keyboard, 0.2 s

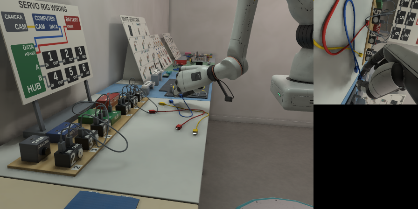R 115 293 1205, -19 51 84, -98 -1 -21, 0, tips 29 51 176, 30 85 178, 8 53 98, -14 52 85, -30 52 79. Base. Camera 344, 0 28 96, 100 -1 0

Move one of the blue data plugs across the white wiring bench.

> a18 r21 s5 q4 j2
